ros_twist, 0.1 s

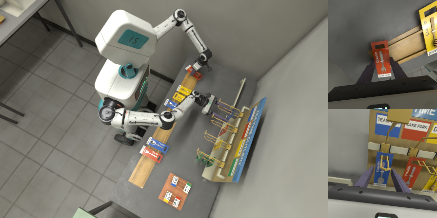R 705 75 164, 98 -13 -16, -13 -99 0, 65. L 407 405 24, -13 7 -99, -45 -89 0, 54. Base. Camera 385 -461 1311, -7 35 -93, 94 34 5

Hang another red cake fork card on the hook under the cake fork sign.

right_twist: {linear: {x: 0.000, y: 0.000, z: 0.000}, angular: {x: 0.00, y: 0.00, z: 0.00}}
right_gripper: {position: 0.065}
left_twist: {linear: {x: 0.008, y: -0.008, z: 0.032}, angular: {x: 0.02, y: -0.02, z: -0.01}}
left_gripper: {position: 0.052}
cmd_vel: {linear: {x: 0.000, y: 0.000}, angular: {z: 0.00}}
